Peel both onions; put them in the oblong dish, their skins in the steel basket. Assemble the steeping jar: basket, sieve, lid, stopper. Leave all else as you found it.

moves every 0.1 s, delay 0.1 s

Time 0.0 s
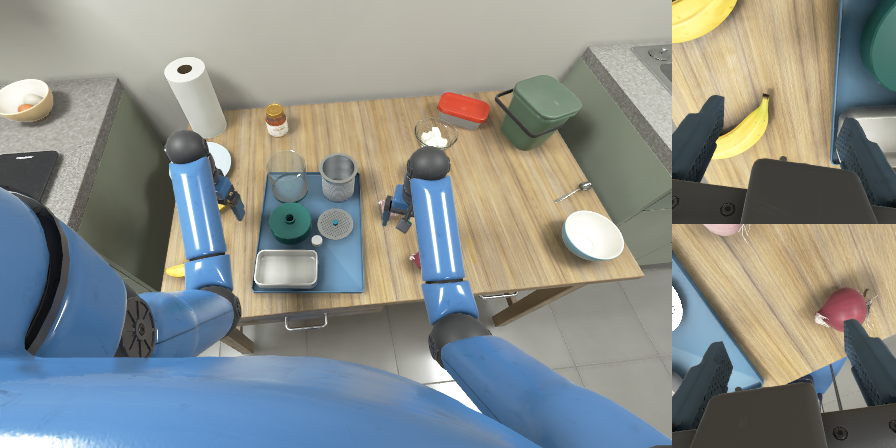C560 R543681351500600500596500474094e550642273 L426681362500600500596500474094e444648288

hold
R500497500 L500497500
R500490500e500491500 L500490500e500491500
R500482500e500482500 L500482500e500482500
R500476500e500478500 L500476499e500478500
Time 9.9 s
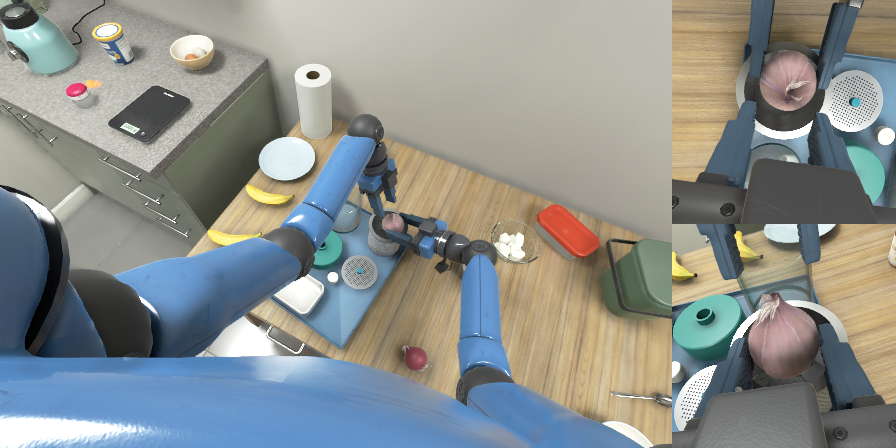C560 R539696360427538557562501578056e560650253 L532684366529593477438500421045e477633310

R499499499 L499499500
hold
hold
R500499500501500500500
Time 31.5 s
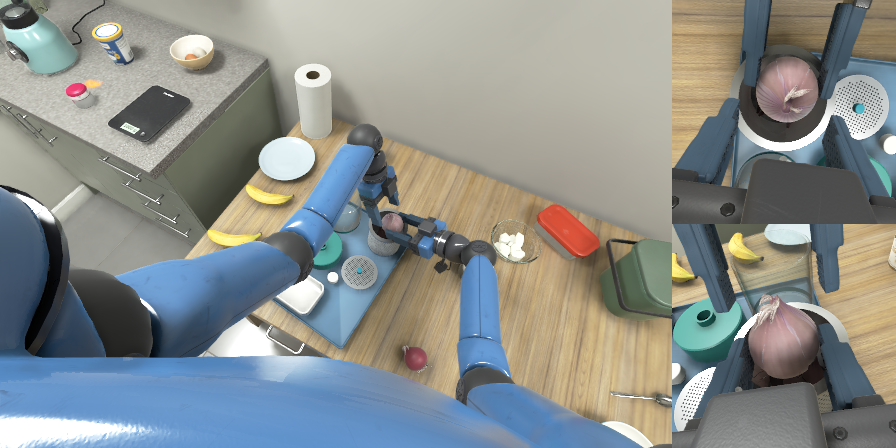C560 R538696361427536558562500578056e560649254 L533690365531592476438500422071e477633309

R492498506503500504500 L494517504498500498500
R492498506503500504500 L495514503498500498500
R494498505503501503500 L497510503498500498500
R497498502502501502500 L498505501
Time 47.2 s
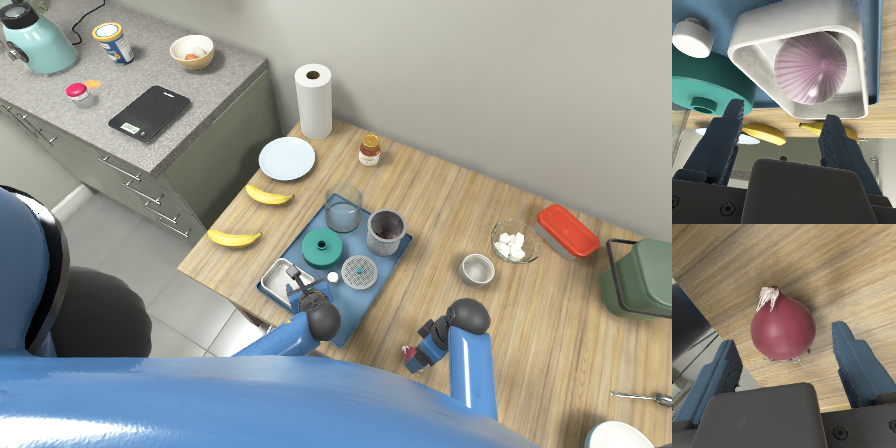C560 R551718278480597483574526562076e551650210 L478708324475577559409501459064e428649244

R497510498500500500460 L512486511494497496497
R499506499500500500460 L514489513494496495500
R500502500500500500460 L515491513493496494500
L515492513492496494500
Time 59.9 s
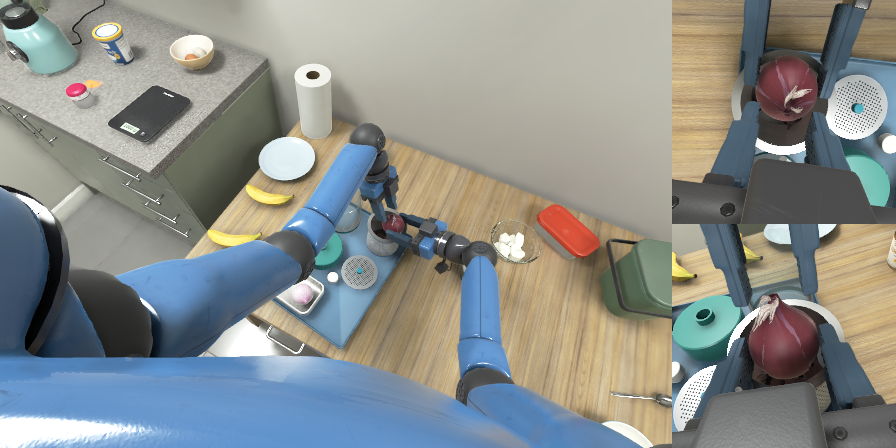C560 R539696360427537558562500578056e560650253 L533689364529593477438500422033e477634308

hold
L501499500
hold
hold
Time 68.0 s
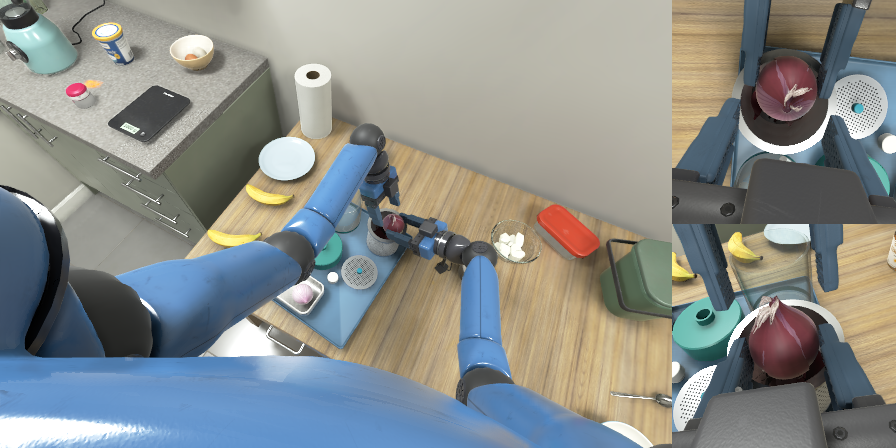C560 R539696360427537558562500578056e560650253 L534689364529593477438500422070e477634308

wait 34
R499499500 L499500500
R496499503501500502500 L498504501500500499500
R492498505503500504500 L495510502499500498500
R491498506503500504500 L493514503498500497500
R491498506503500504500 L492515505497500496500
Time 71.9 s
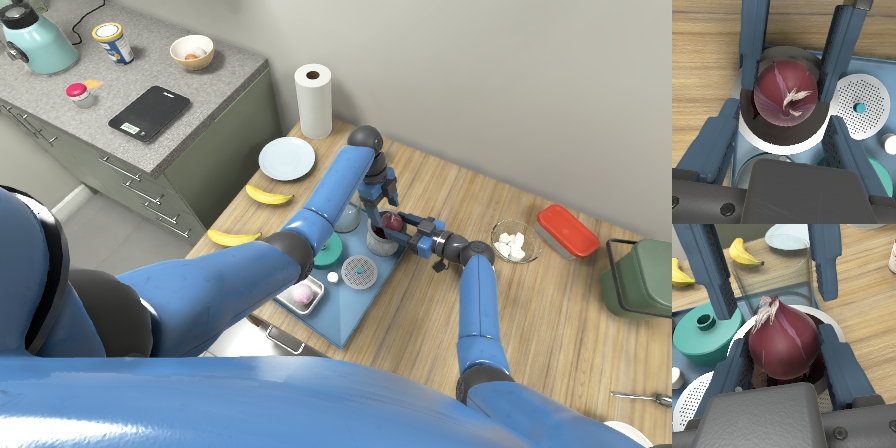C560 R537695362426533559562500578056e560649255 L532692365531592476438500422070e476634309

R491498506504500504500 L493514504498500497500
R492498505503500504500 L495511503498500498500
R495498502502500503500
hold
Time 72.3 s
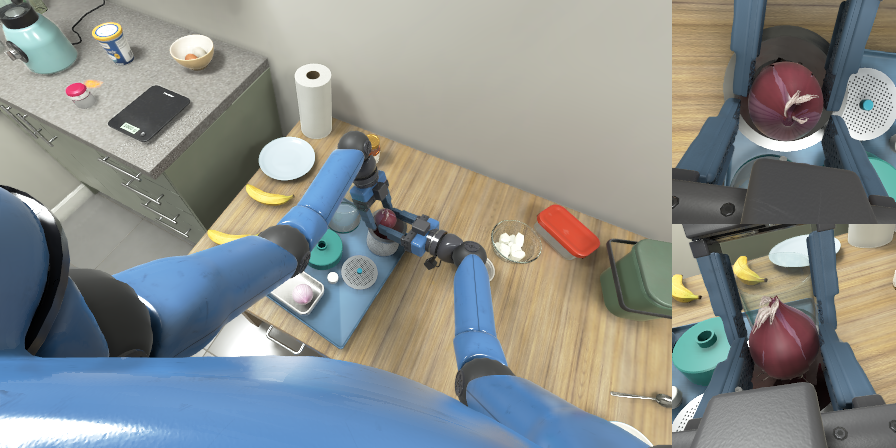C560 R533695364424526560562500578056e560649257 L530697367535590472438500422070e475632311

L500499499
L500500499501500500460
R500500500 L500500500500500500460
L500500500500500500460
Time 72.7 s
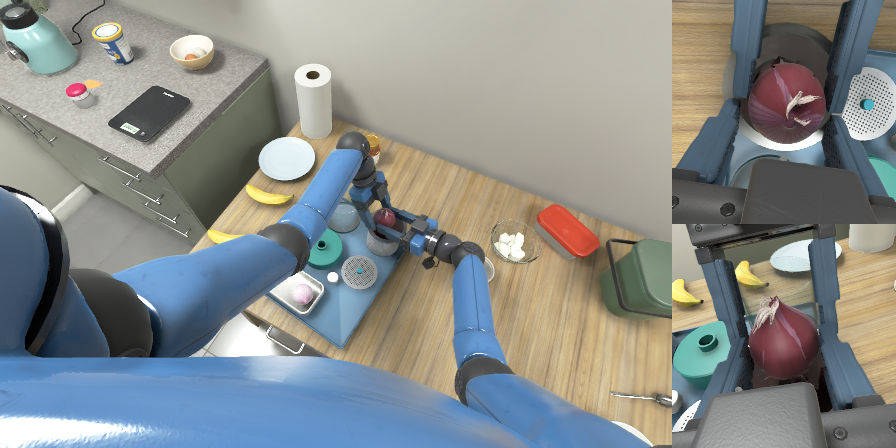C560 R533695364424525560562500578056e560649257 L530697367535590473438500422070e475632311

hold
L500499500500500500460
L500499499500500500490
L500499499500500500490
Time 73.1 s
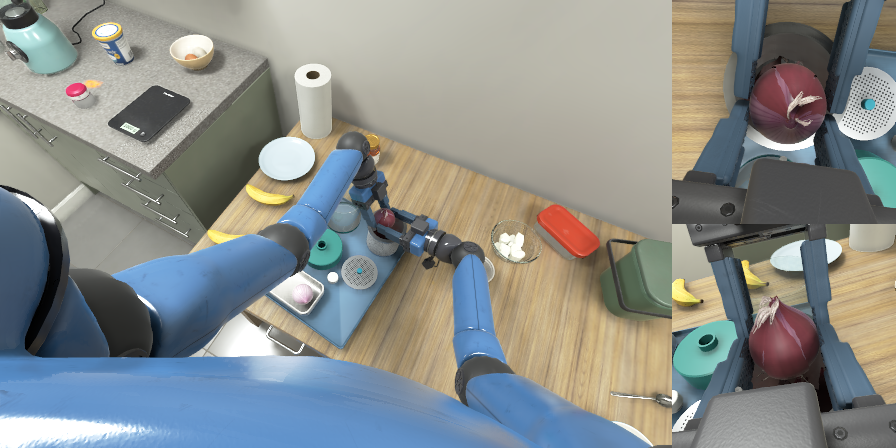C560 R533695364424525560562500578056e560649257 L530697367535590473438500422055e475632311

L500500499500500500490
hold
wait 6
R500499500500500500518
hold
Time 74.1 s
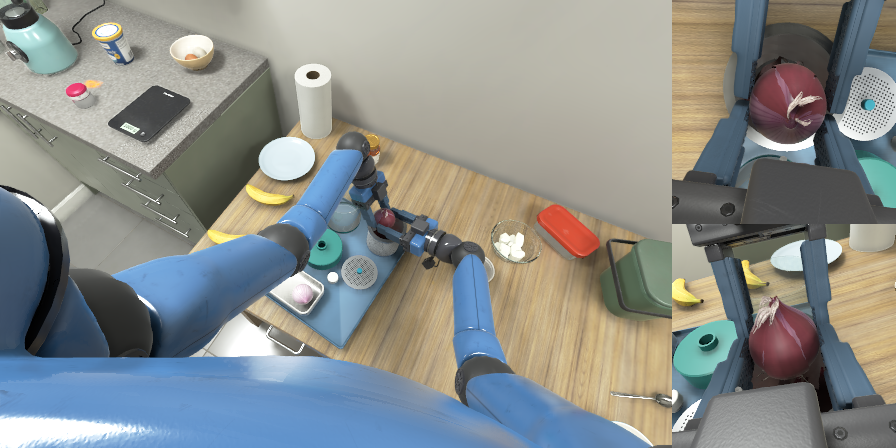C560 R533695364424526560562500579056e560649257 L530697367535590473438500422055e475632311

hold
hold
L500499500
hold
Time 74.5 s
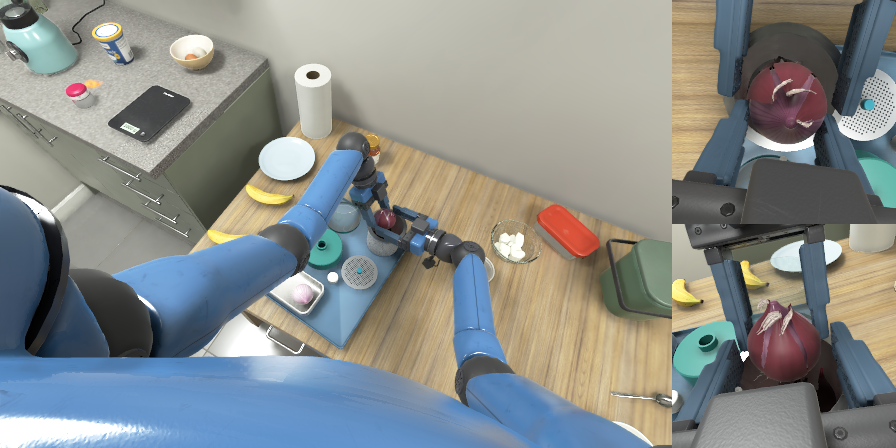C560 R533695364424525560562500579074e560649257 L530698367534590473438500422055e475632311

hold
R501499499501500501500 L500499501502500502500
R502498498502500503500 L500500501504500504500
R503497496503500505500 L499500500505500507500
R504496496505500505496 L499500500506500508500
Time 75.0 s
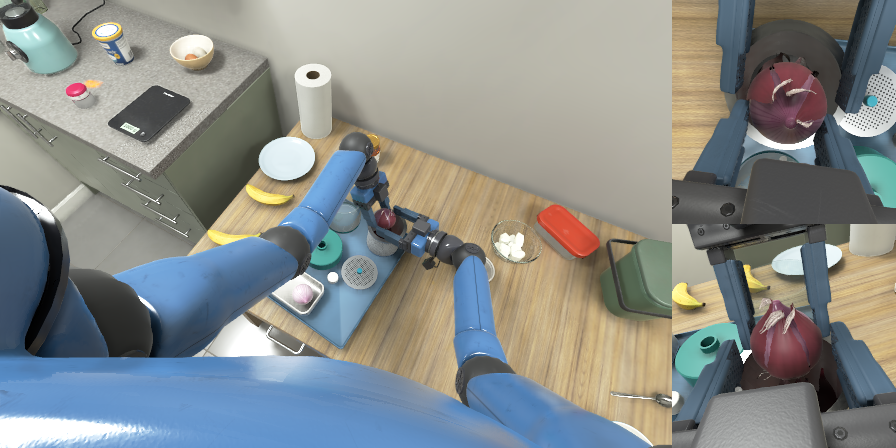C560 R534694363423521560562501579074e561648257 L529698367529593478438500422055e476633309

R504495495505500505500 L500501500506500508500
R505492496504500506478 L500501500507500508500
R504491496504500506500 L499500500507500508500
R502488497504500505476 L499500500506500508500
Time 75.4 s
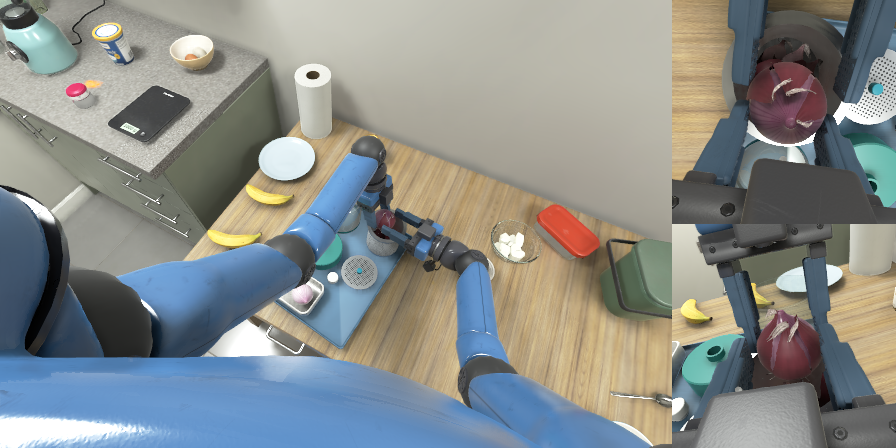C560 R536691362422510562562500579052e562648257 L529698367517598487438501422055e478635306

R501487497504500504500 L500500500504500506500
R501487498503500503500 L500500500503500504500
R499490500 L500500500502500502500
R497493502500500501500 L500500499501500501500
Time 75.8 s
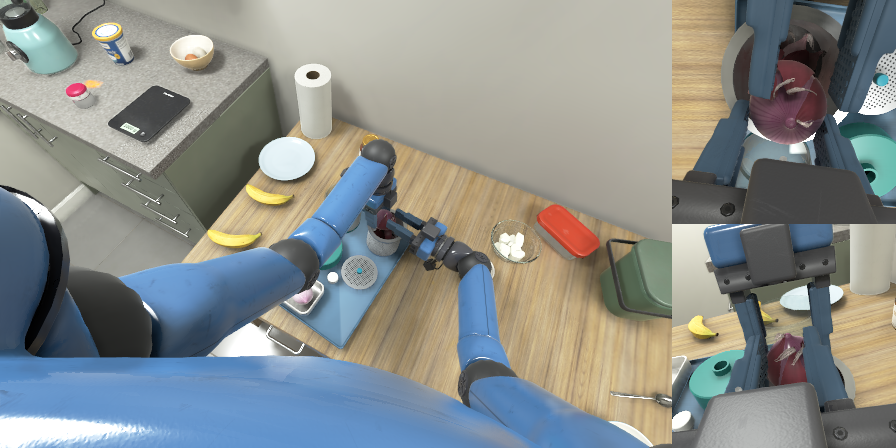C560 R536686361422504562562500579032e561649256 L529698367510599493438501422055e479635305

R498496501
hold
hold
R499500500
R496500503
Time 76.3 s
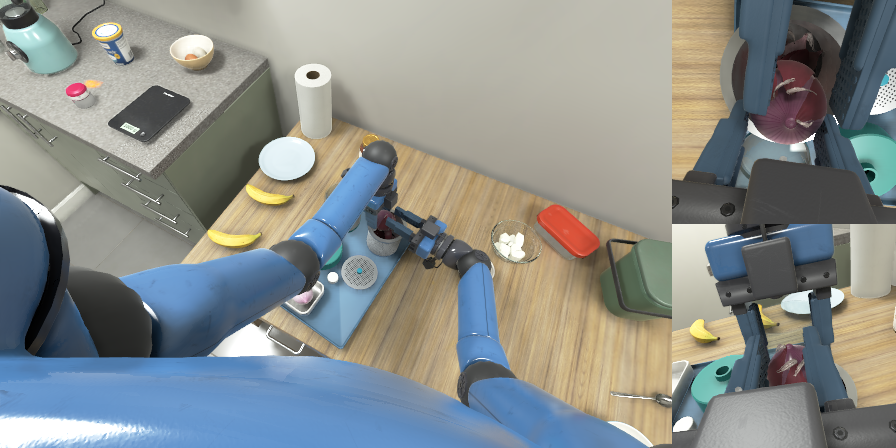C560 R535685361422504562562500579032e561649255 L529698367510599493438501422055e480635304

R494500505501500500496
R492500506
R492500506500500499500
hold
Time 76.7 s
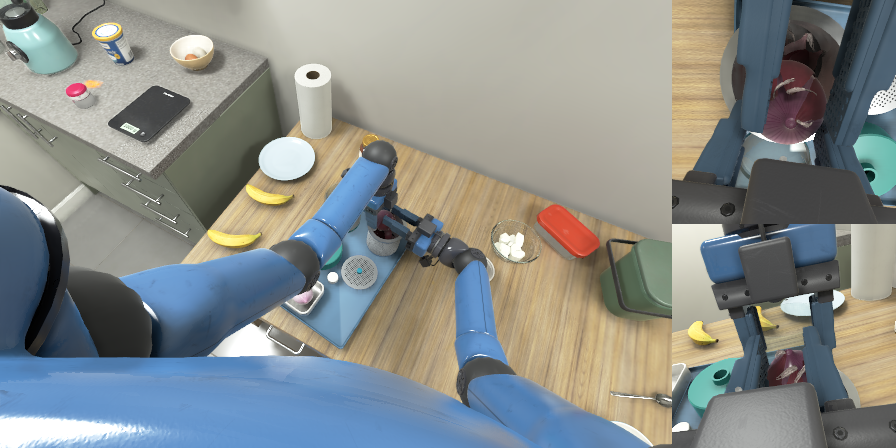C560 R533685364421503562562500579032e561648258 L529698367510599493438501422055e480635304

hold
hold
R500499499500500500472
hold
